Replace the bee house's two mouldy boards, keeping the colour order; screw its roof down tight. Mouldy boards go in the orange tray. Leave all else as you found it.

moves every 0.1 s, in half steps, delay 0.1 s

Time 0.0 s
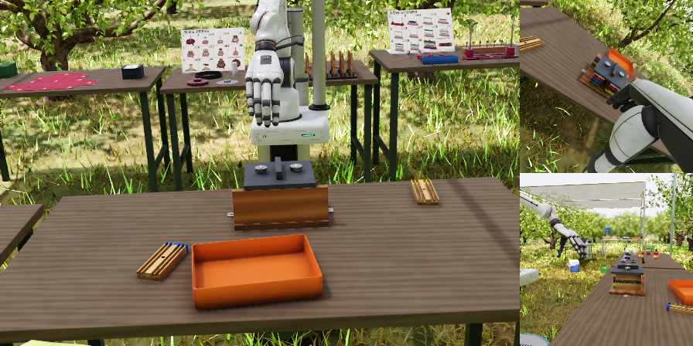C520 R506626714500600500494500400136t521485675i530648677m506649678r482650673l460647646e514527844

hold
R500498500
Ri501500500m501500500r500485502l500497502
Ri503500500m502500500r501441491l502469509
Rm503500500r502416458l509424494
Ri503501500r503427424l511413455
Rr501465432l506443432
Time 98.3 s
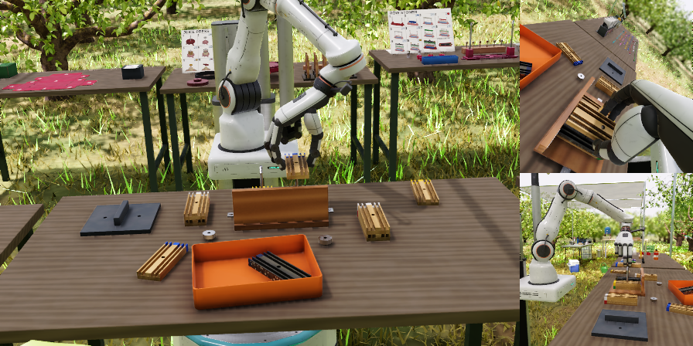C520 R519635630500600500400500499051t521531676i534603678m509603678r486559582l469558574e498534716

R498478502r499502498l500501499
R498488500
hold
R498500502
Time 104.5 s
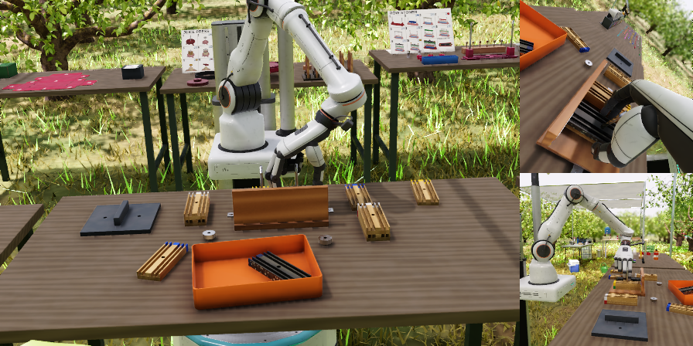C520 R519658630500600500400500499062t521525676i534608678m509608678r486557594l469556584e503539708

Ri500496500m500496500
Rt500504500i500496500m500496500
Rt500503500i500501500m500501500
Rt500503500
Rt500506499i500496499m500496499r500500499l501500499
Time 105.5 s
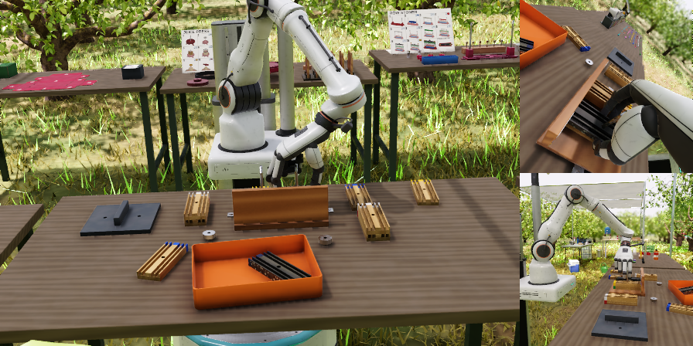C520 R519659630500600500400500499051t522532676i534604678m509604677r486557590l470557580e504539708

R498490502r500501496l500501497
R498480502r500501496l500500497
R498464502r499501496l500501497
R498454502
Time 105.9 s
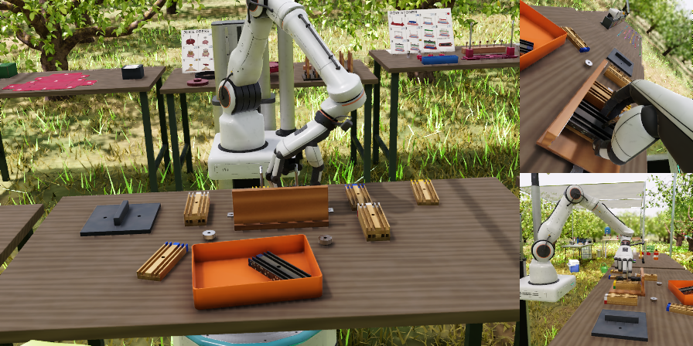C520 R519658630500600500400500499051t521532676i534604678m509604677r486558585l470558577e503538708

R498446502r499501497l500501497
R498444502
R498446502
R498446502r500502498l500501499
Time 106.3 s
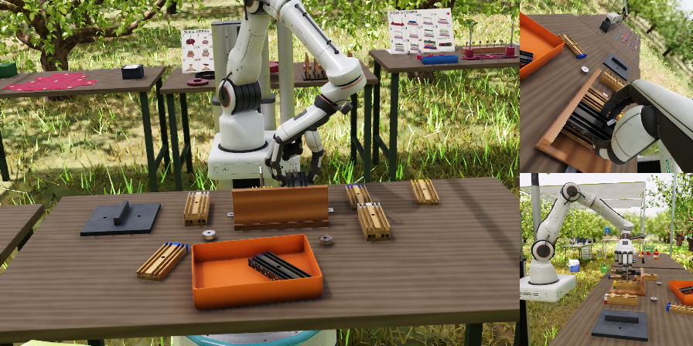C520 R519646630500600500400500499051t521532676i534604678m509604677r486559581l469559573e500536712

R498446502
R498450502
R498458502
R498470502
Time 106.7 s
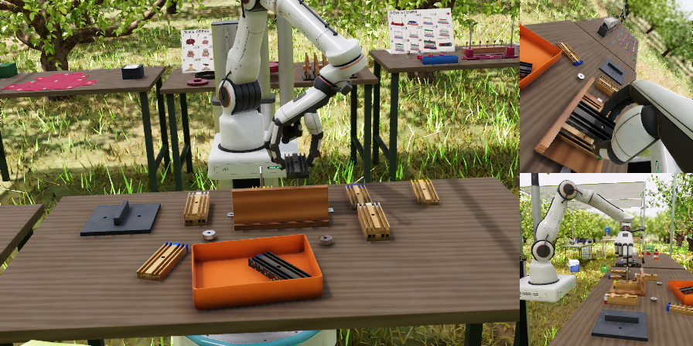C520 R519635630500600500400500499051t521532676i534604678m509604677r486560579l469560572e498534716

R498484502
hold
hold
R495492495500498500500
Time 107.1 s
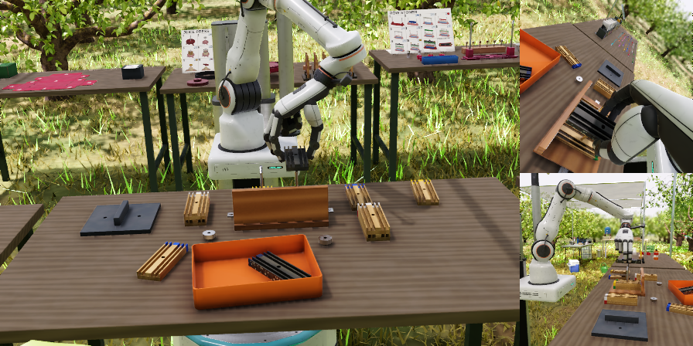C520 R519631630500600500400500499051t521532676i534604678m509604677r486560579l469560572e497533717

R491484484500494500500
R481484460500490500500
R470492440500484500500
R463502422500480500500
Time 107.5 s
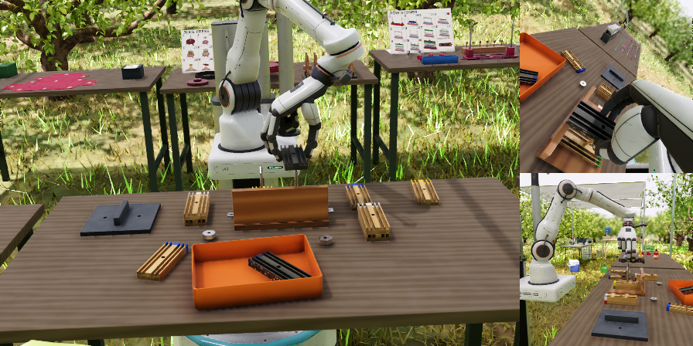C520 R517629626500600500400500495051t521532676i534604678m509604677r486560579l469560572e497534716

R461508414498478500500
R458512407498476500500
R458514409498478500500
R457518411496478499500
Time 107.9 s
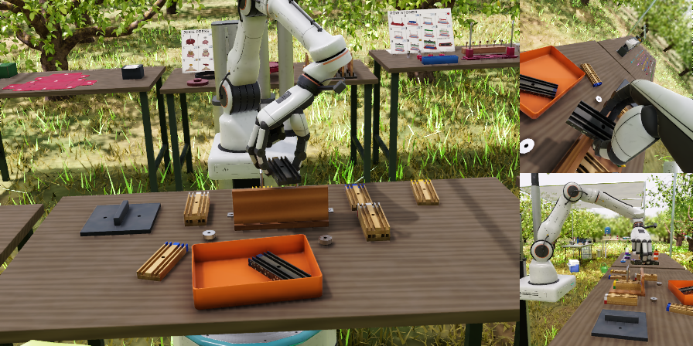C520 R509631607500600502402500478051t521532676i534604678m509604677r486560579l469560572e497537707

R459520411496476499500
R459520411496476499500
R459520411496478501500
R459522413496478501500
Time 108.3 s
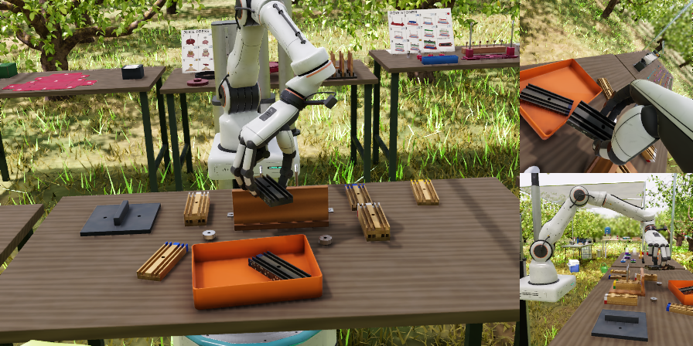C520 R499636584500600502408501460051t521532676i534604678m509604677r486560579l469560572e496543697

R459524411496476499500
R459524411496476499500
R459524413494478499500
R459526411494478499500
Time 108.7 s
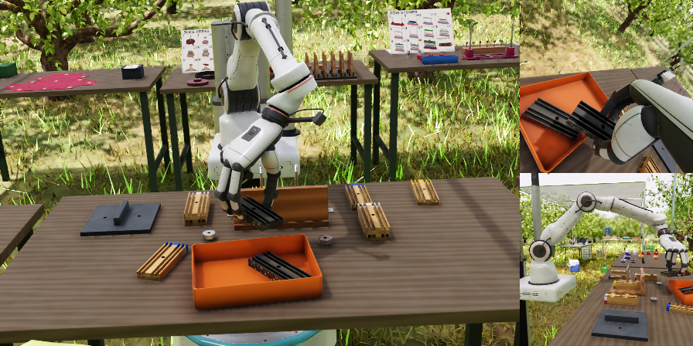C520 R491642564500600502417501444051t521532676i534603678m509604677r486560579l469560572e493551686

R461528412496476499500
R464528418496478499500
R467526427496480499500
R475520447494486499500
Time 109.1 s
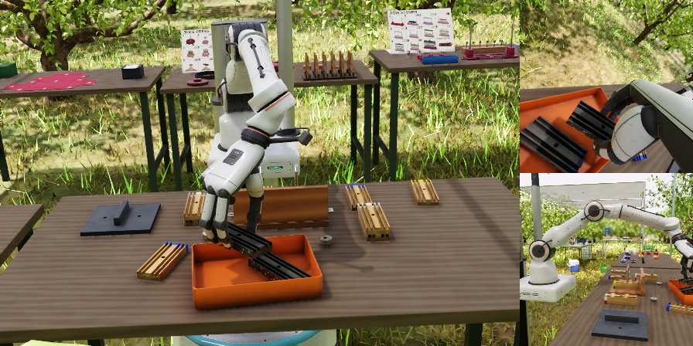C520 R483648546500600502428501431051t521532676i534603678m509604677r486560579l469560572e489564674

R485516469494492499500
R494506487
hold
hold
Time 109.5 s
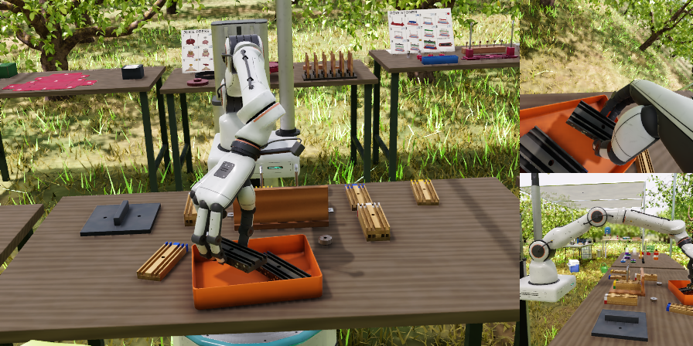C520 R480652539500600501432501427051t521532676i534603678m509604677r486560579l469560572e487571669

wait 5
Rt502521495r500501500
hold
hold
R499506504
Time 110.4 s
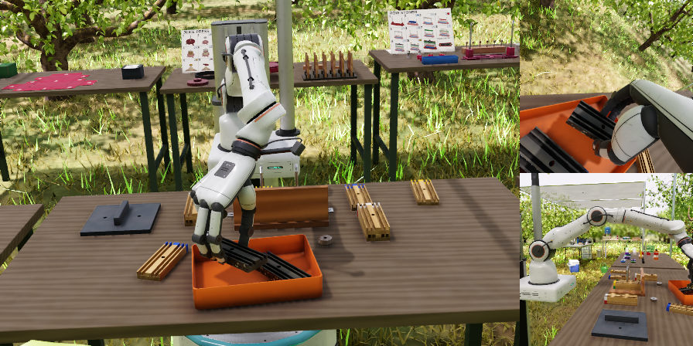C520 R480652539500600500431500427051t521532676i534604678m509604677r486561580l469560572e487570669

R497516504
R498528502
R498534502
R500536502
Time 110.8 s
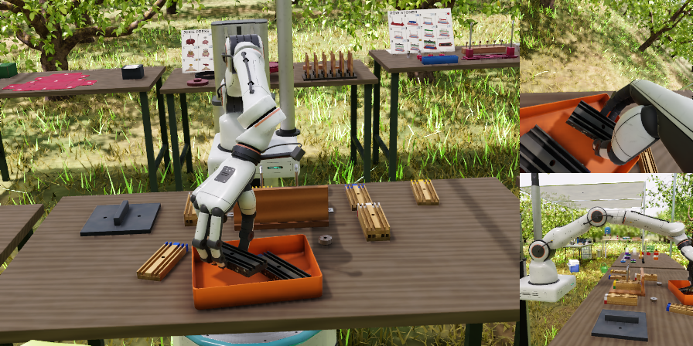C520 R480655539500600500431500427051t521532676i534604678m509604677r486561580l469560572e487571668

R500534502
R499532504
R500524502
R500514502
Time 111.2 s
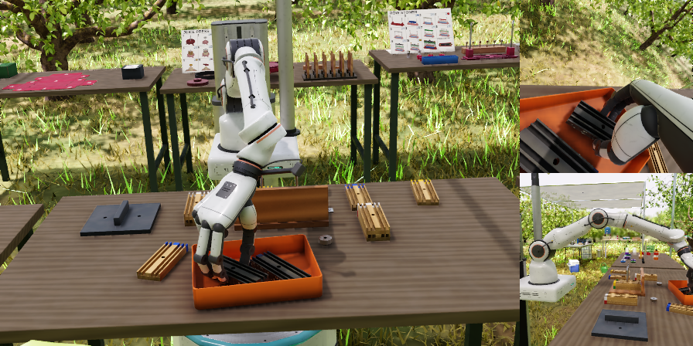C520 R480664539500600500431500427051t521532676i534604678m509604677r486561580l469560572e487574667

R498508502t502516497i499491499m500492498
Rt501505499i500497499m500497499
R498500502t500499500i500501500m500501500
Ri500501500
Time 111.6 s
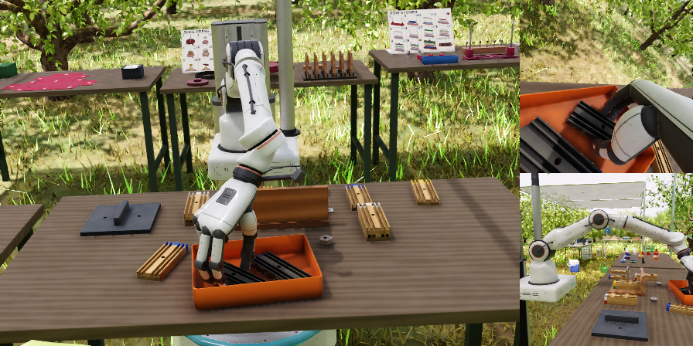C520 R480666539500600500431500427051t522531676i534604678m509604677r486561580l469560572e487574667

Rt500499500i500502500m500502500
Rt500498500i500502500m500502500
Rt500497500i500504500m500504500
Rt500497500i500503500m500503500
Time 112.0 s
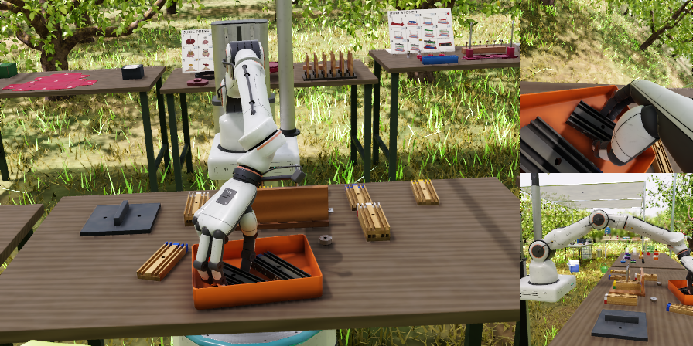C520 R480666539500600500431500427056t522529676i534606678m509606678r486561580l469560572e487575667

R500496502t500496500i500501500m500501500r500500504l500500503
R500484502r500499506l501497507
R499470504r500497510l502495507
R499458504l501497507
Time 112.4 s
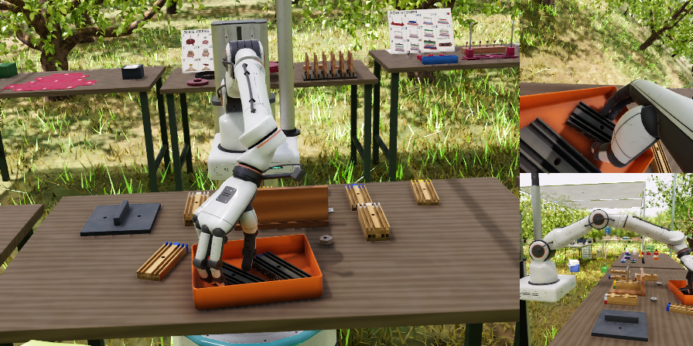C520 R480664539500600500431500427062t521525676i534608678m509608678r486560584l469558577e487574667

R499458504r499500504l500500504
R507468505r500500503l500500504
R516478511500502500500t500497500i500503500m500503500r500500503
R540482528500508500500t500496500i500504500m500504500r500498503
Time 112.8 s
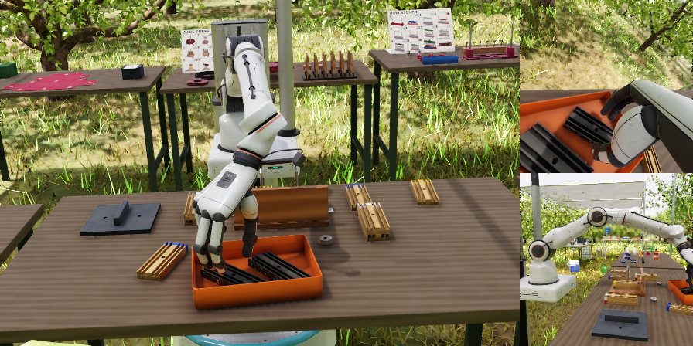C520 R481657540500600500431500427063t521524676i534608678m509608678r486559591l469556583e487571669

R563484544500512500500r500499502l501500501
R579486557502516500500
R584488562502516500500
R588492565502516500500
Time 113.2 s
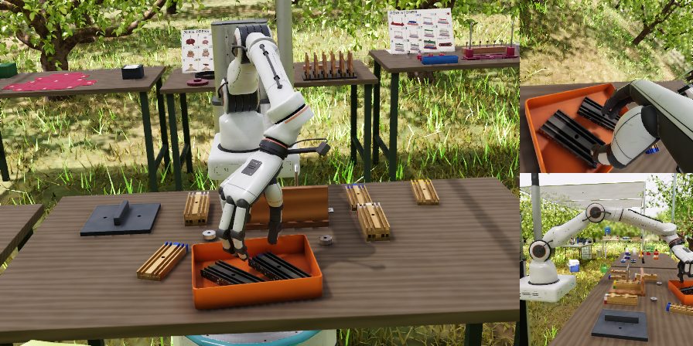C520 R496654550500600499424500435070t521521676i534612678m509612678r486557594l470555584e493565673

R588494567502516500500
R585494568502516500500
R585494570502518500500
R585498570502518500500
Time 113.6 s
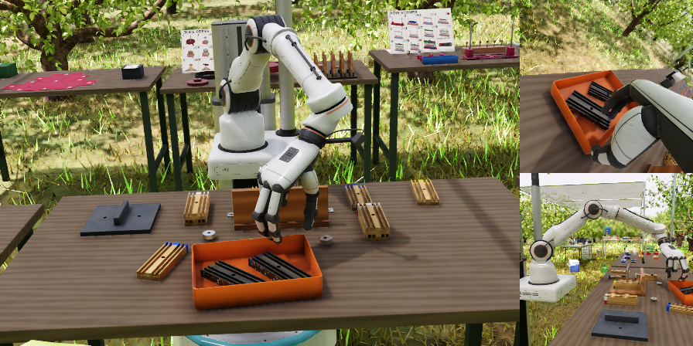C520 R515653564500600499417499444070t521521676i534612678m509612678r486557594l470555584e502560680

R587498571502516498500
R583498570504516499500
R581498572504516499500
R583500572502516500500
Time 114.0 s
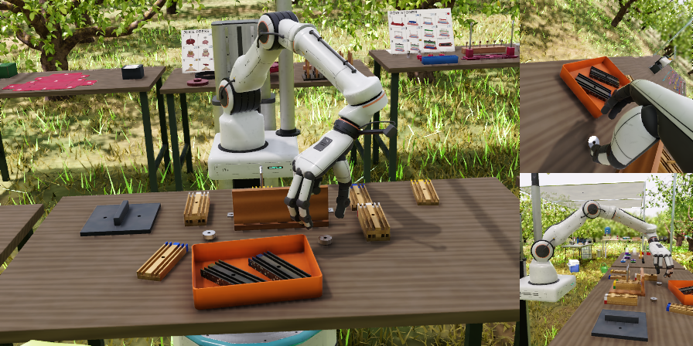C520 R534652579500600499410499456070t521521676i534612678m509612678r486557594l470555584e511559685

R582498574502516500500
R582500574502518498500
R580500573502518498500
R580502575502516498500
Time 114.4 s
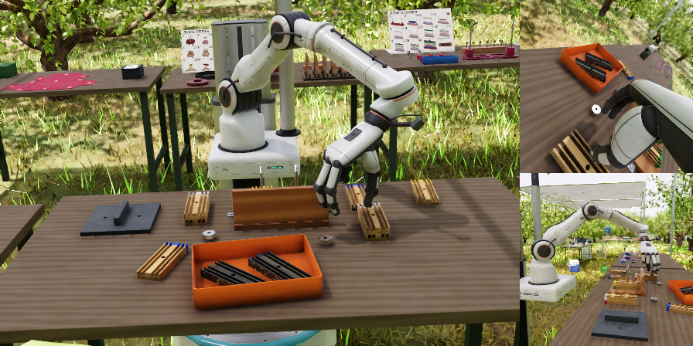C520 R552652595500600499405499468070t521521676i534612678m509612678r486557594l470555584e520559690

R580500575502516498500
R578502575502516498500
R578502575502516498500
R578502577502516500500
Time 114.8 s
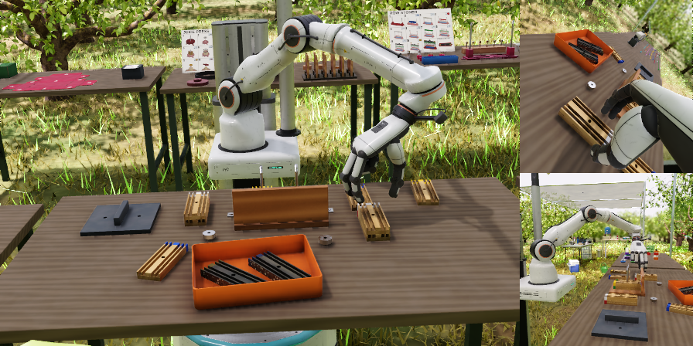C520 R567652609500600499402500478070t521521676i534612678m509612678r486557594l470556584e528563694

R577504579502518500500
R577506579502518498500
R575506579502516498500
R573508578502516498500
